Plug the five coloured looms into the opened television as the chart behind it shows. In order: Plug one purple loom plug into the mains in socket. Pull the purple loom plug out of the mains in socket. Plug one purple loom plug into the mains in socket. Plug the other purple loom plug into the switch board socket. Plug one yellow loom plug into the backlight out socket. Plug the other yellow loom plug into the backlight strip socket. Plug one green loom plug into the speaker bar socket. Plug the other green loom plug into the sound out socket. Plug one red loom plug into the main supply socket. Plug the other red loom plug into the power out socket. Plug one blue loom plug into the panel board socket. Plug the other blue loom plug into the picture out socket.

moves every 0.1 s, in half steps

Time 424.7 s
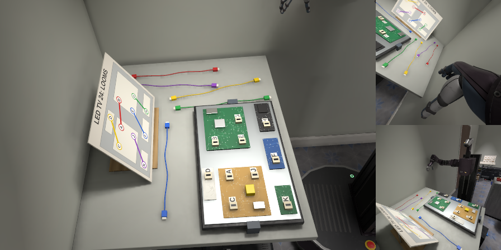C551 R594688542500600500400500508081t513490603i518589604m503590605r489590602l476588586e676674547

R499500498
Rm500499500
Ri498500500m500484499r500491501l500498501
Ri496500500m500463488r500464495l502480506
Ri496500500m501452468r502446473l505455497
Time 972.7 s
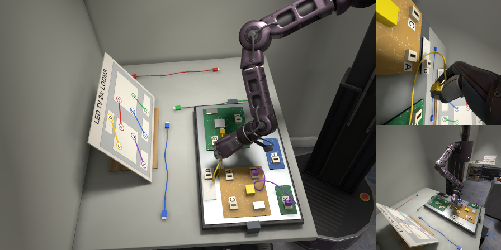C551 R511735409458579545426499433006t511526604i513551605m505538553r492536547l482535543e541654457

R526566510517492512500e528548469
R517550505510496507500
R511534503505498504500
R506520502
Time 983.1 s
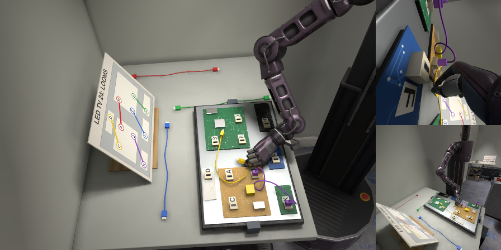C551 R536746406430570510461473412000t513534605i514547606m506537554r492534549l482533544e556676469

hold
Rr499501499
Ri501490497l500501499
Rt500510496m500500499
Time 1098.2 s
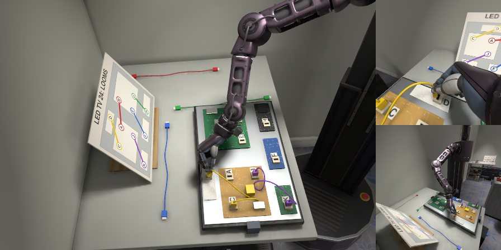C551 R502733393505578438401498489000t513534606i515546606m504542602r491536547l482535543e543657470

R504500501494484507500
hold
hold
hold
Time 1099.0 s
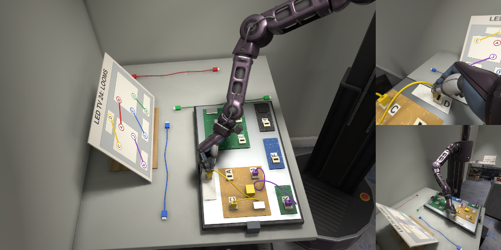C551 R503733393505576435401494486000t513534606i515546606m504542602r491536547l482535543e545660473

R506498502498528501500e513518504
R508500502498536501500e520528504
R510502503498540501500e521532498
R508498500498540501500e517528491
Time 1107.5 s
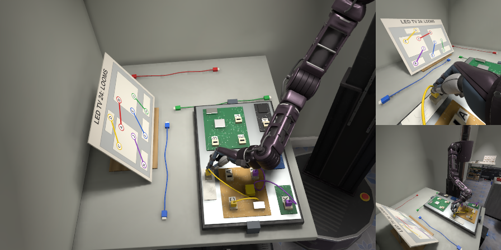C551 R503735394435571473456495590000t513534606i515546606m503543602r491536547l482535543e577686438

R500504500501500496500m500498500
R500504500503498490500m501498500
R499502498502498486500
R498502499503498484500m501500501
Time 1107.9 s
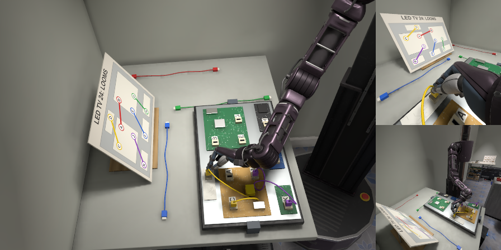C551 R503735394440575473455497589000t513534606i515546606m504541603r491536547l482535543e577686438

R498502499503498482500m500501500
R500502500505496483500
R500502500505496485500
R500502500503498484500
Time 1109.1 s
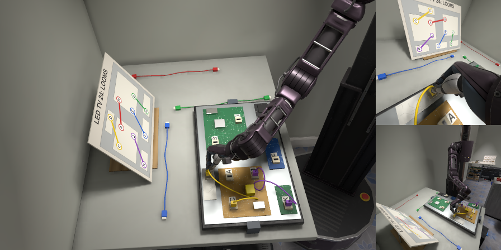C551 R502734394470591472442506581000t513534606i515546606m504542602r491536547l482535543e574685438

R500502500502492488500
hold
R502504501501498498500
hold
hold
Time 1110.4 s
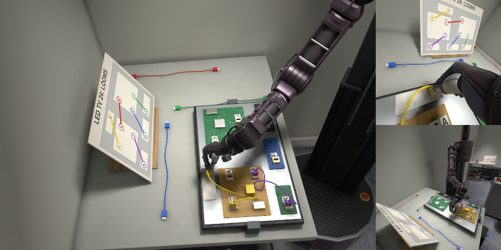C551 R502735394484594469424509564000t512534606i515546606m504542602r491536547l482535543e572685443

R500502500501476496500
R499502502501476496500
R499500502501478496500
R500502500501486496500
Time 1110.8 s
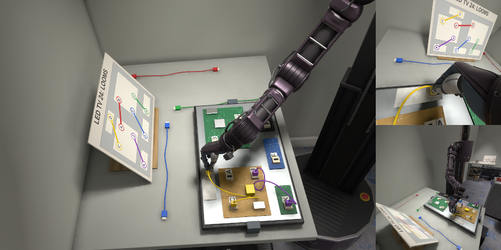C551 R502735394492594468415510552000t512534606i515546606m504542602r491536547l482535543e571685447

hold
hold
hold
hold
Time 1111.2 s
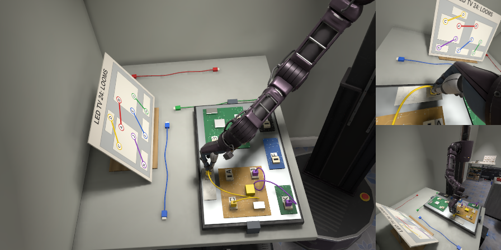C551 R502735394493594468414511550000t512534606i515546606m504542602r491536547l482535543e571685447

hold
R502504501
R502506501
R502508501
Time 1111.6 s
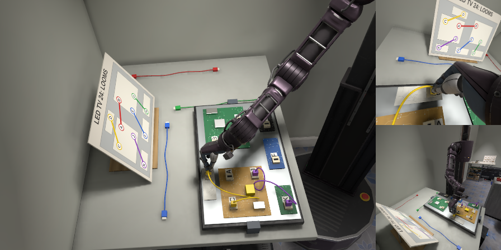C551 R502735394493594468414511550000t512534606i515546606m504542602r491536547l482535543e571685447

hold
R502508501
hold
R502508499
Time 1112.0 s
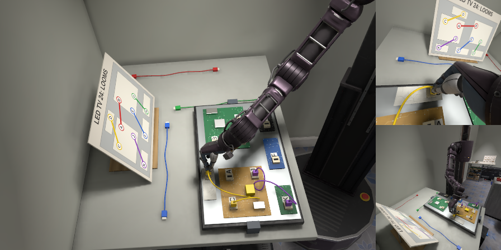C551 R501735394493594468414511550000t512534606i515546606m504542602r491536547l482535543e571685447

hold
hold
hold
hold
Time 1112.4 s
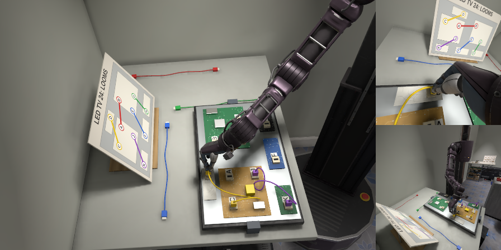C551 R501735394493594468414511550000t512534606i515546606m504542602r491536547l482535543e571685447

R503506497502500499500
R502506494505498497500
R502508492505498497500
R502508492505500497500
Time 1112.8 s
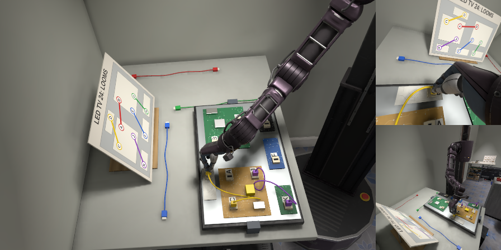C551 R501735393494595469414510549000t512534606i515546606m504542602r491536547l482535543e570685446

R502508492505500497500
R504506493505500497500i501488496
R504506495503498497500
hold
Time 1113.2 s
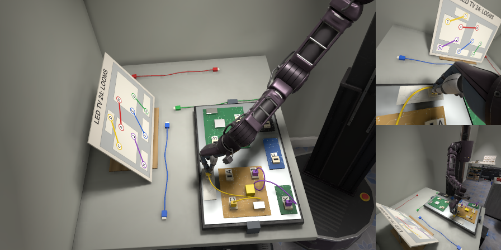C551 R501735392495596472414510549000t512534606i514546606m504542602r491536547l482535543e570684444

R504508501501500498500
hold
Ri501490497
hold
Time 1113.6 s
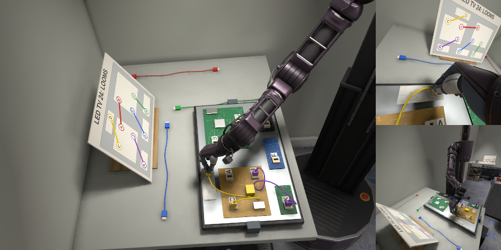C551 R501735392496596472414510549000t512534606i514546606m504542602r491536547l482535543e570684444

hold
hold
R502512501
R502514501i501493498
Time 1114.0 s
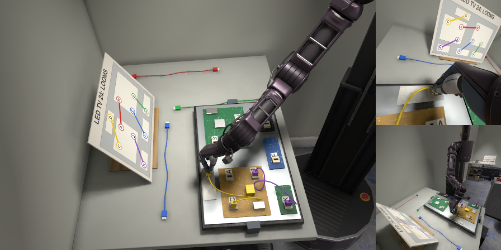C551 R501735392495596472414510549000t512534606i514546606m504542603r491536547l482535543e569683444

R504514501
R506516500
hold
hold
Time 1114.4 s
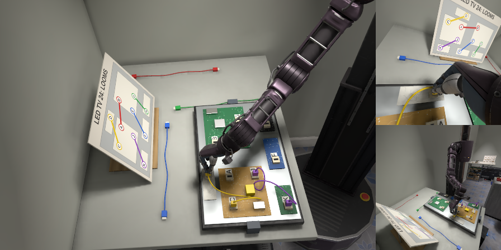C551 R501735392495596472414510549000t512535606i514546606m504542603r491536547l482535543e569683443

hold
R506516502i500496499
hold
hold
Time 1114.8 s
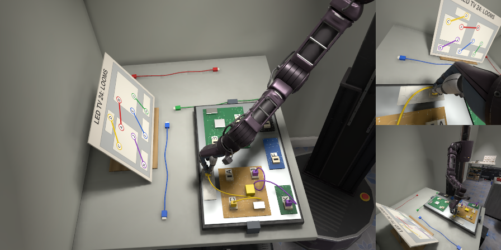C551 R501735392495596472414510549000t512535606i514547606m504542603r491536547l482535543e569683443

hold
hold
Ri500497499
hold
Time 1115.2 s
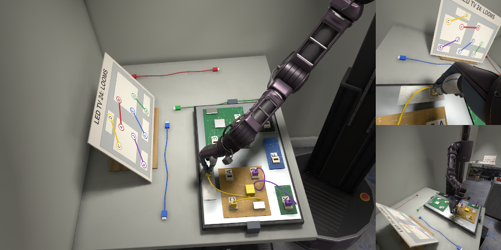C551 R501735392495596472414510549000t512535606i514546606m504542602r491536547l482535543e569683443

hold
R507516504
R509518505
R509520505
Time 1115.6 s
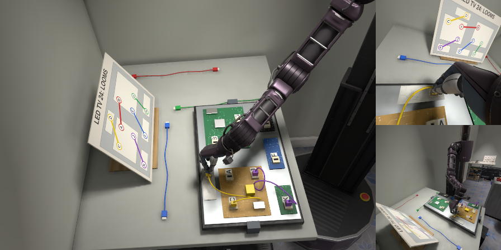C551 R502736392495596471413510549000t512535606i515546606m504542602r491536547l482535543e570684443

R509520505i500498500
R507522504
R507522504
hold
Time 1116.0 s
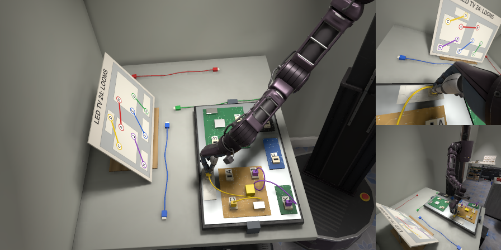C551 R502735392495596471413510549000t512535606i515547607m504542603r491536547l482535543e570684444

hold
Ri500498500
hold
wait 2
R506524502
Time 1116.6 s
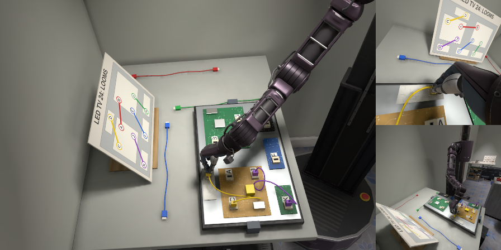C551 R502736392495596471414510549000t513535606i515547607m504542603r491536547l482535543e570684444

R508526502
R508528502
hold
R508528502
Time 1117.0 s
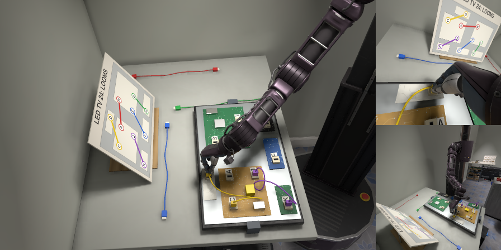C551 R502737393495596472414510549000t513535606i515547607m504542603r491536547l482535543e570684444

R506524500i500499500
hold
hold
R506524500i500499500
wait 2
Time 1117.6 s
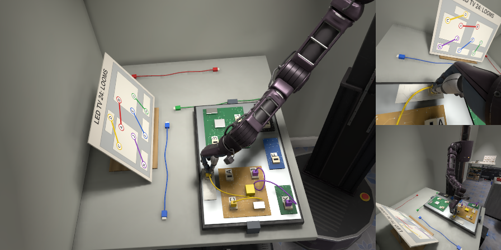C551 R502737393494596471414510549000t513535606i515547607m504542603r491536547l482535543e570684444

R506522500
R506518500
R504512499
R504506501
R504500501i500499500
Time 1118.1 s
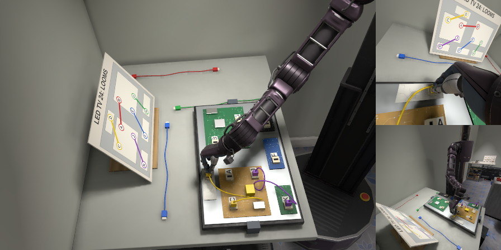C551 R502736393495596472414510549000t513537605i515548607m504542603r491536547l482535543e570684444

R503494503
R503492503
R503494503
hold
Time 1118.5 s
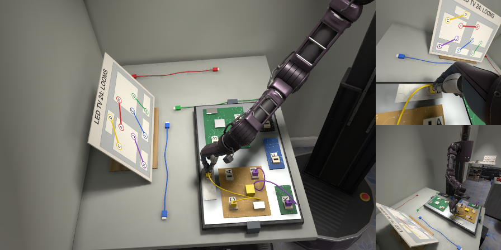C551 R502735393496596472414511549000t513540605i515550607m504543603r491536547l482535543e570684445

hold
R502496501
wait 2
Rt500498499i498495498m501492489r500499505l500499504
Rt500482499i497504497m501491467
Rt500479498i496505496m502496463
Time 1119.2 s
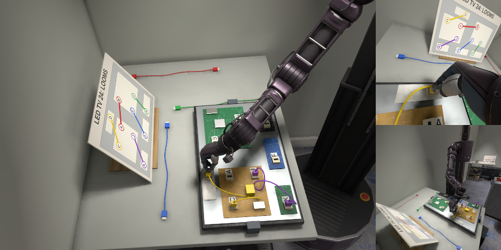C551 R502735393496596472414511549000t514533604i513549605m505535583r491535551l481534547e570684445

Rt499483499i498507497m501500473
Rt499495500i499504500m500502489r500500502l500500501
Rt500502501i500501501m500500497l501500501
R502500501m500500498l501500501
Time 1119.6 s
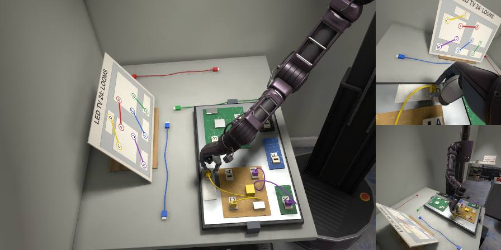C551 R502735393496596472414511549010t513523604i513555605m505537564r491535553l482533548e570684445

Ri500499501m500500498r500500502l501500501
Rl500500501
hold
Rr500499501
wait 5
R504496501t500502499i500496499l501499501
R503492503t500508498i501491497m500500498r500500498l501500499
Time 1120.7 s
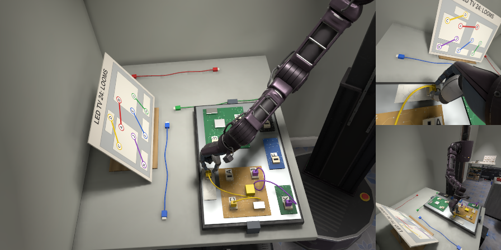C551 R502735393496596472414511549008t513525604i513554605m505537562r491534556l482533549e570684445

R505480510t500503499i501496499m499500500r500500499l501500500
R506468516t500508498i501493498m500500498r500500498l500500499
R505456526501498504500t501511496i502490496m500500497r500500497l500500498
R502446536502494509500t501513496i502488495m500500497e511514533
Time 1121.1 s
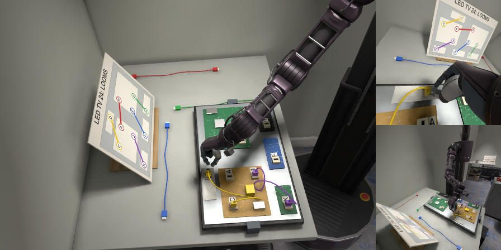C551 R503729397495596472413510549000t513533602i514544603m505537560r491534554l482533548e571686449

R491440550504490516500t499493503i498509503m500500502r500500502l500500501e513516546
R481438561508484523500m500500502r500500502l500499502
R475442570512480529500
R475446570515476534500t500496501m500500502r500500501l500500501
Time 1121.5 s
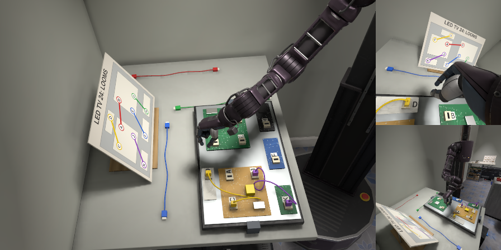C551 R499717409484596476408494540004t512527604i513552605m505537561r491533555l482532549e572688462

R478452565517474534500i500501500
R485454558521474534500m500500501
R490458553524476532500
R494462548526476531500
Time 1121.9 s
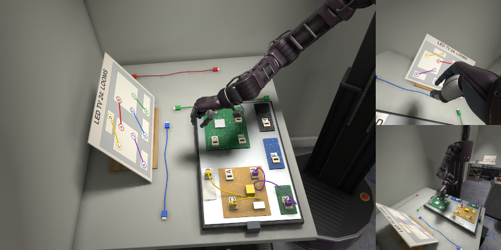C551 R494707422465592485407468520006t512526605i513553605m505537563r491533555l482533550e571685479

R494464546526476531500
R497466545527476529500e498466575
R499470546527476529500e498460575
R498472548527474529500e503458574
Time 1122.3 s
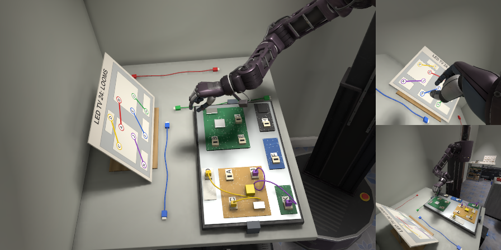C551 R492700432447585494415447496006t512526605i513553605m505537562r491533555l482533550e571678494

R497472551527474527500
R496474553527474527500
R493476558527474527500
R490480562526472525500
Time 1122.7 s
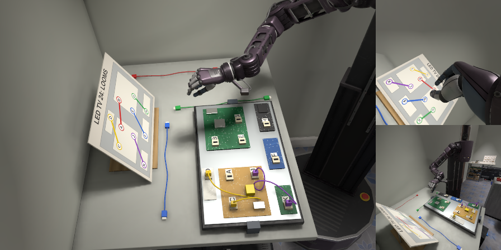C551 R491694443432574498430435470006t512526605i513553605m505537562r491533555l482533550e573669509

R485482564526472525500
R482486566527470523500
R480492565527468521500
R480496561528468519500
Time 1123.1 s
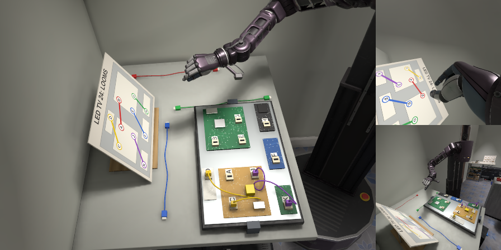C551 R486691457422562495451434444006t512526605i513553605m505537562r491533555l482533550e579663518

R481500555529468515500
R483502549530466511500
R487506544531466509500
R490506539531466509500
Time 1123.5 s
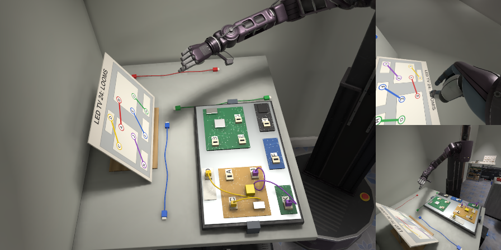C551 R482691468419557488472444422006t512526605i513553605m505537562r491533555l482533550e585670516

R492504533531466509500
R492504533531466507500
R491504531532466505500
R493504529532468505500
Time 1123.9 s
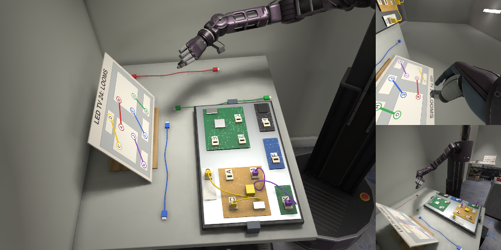C551 R480692476419556481496463407006t512526605i513553605m505537562r491533555l482533550e581669514

R494502527534466504500
R494504525535468502500
R495506524533468502500
R496510522530470503500
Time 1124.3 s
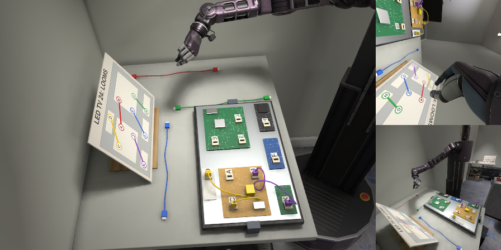C551 R479694482422558476519486403006t512526605i513553605m505537562r491533555l482533550e572661515

R497518518525476501500
R497526511519482499500
R499528504511490499500
R500522500
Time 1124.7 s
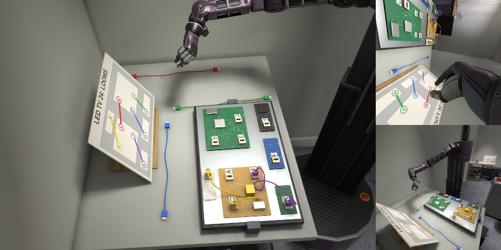C551 R478699485426561473533499406006t512526605i513553605m505537562r491533555l482533550e566657513

R502512499502500501500
hold
R503500497
hold
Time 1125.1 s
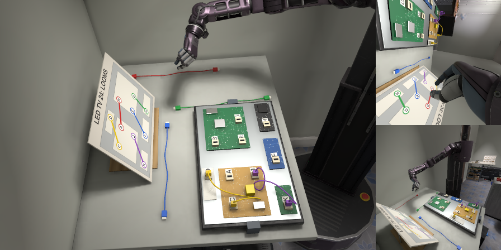C551 R478700485425561474533500406006t512526605i513553605m505537562r491533555l482533550e566658513

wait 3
R501498496
hold
R501498496
hold
hold
R503502497
R503508497e497516495
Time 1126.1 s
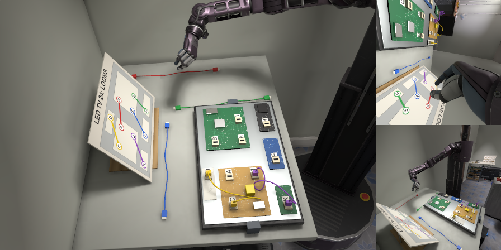C551 R478701484425561474533500406006t512526605i513553605m505537562r491533555l482533550e566658512

R503520497e497528495
R501532498e497536497
R501542498e495542496
R501552498e493548494
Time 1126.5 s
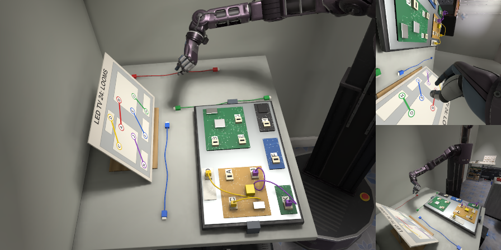C551 R478709484425561474533499406006t512526605i513553605m505537562r491533555l482533550e566665512

R503554497e496548493
R503544497e495542496
R503540497e497540497
R501538498e496538499
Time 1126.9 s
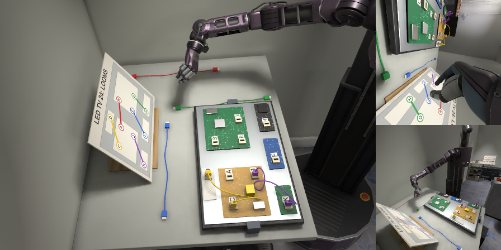C551 R478718484425561474533499406006t512526605i513553605m505537562r491533555l482533550e566674511

R501540498e496542499
R501542498e496544499
R503544497e497546497
R502540499e497542497
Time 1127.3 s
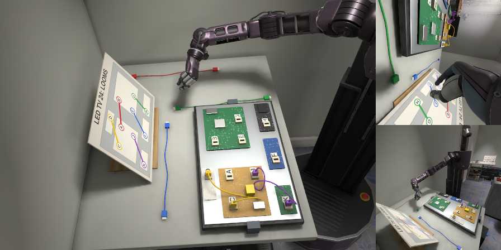C551 R478728484425561474533500406006t512526605i513553605m505537562r491533555l482533550e566684511

R502538499e497542497
R501540498e497542497
R501544496e497544497
R501542496e496542499
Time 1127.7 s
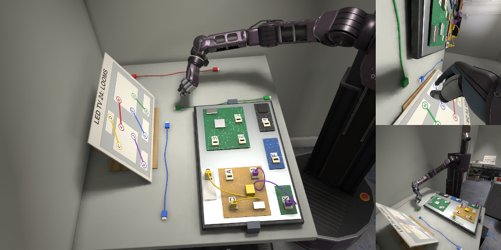C551 R478737484425561474533499406006t512526605i513553605m505537562r491533555l482533550e566693511

R503542497e498542499
R502540499e499542498
R502540499e497542497
R501536498e498540499
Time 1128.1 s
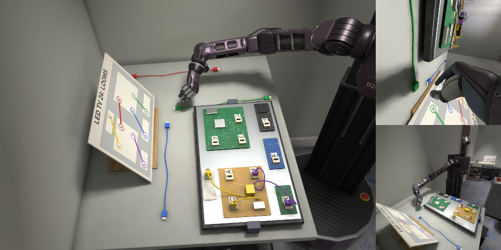C551 R478745484425561474533499406006t512526605i513553605m505537562r491533555l482533550e566701511

R501528498e499536504
R501512498e499522502
R503502497
hold
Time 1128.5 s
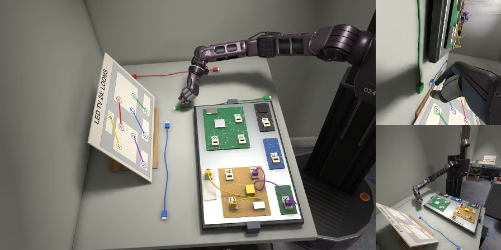C551 R478748484425561474533499406006t512526605i513553605m505537562r491533555l482533550e566706512

hold
hold
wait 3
R504508501
R508518502500498500500
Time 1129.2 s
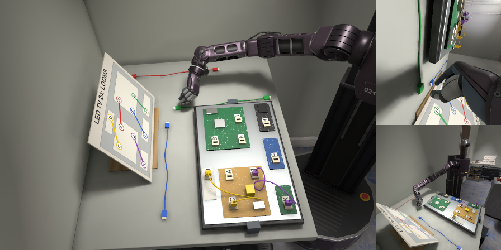C551 R478748484425561474533500406006t512526605i513553605m505537562r491533555l482533550e566706512

R510532503500496500500
R508540502501496502500
R500538500
R494530498
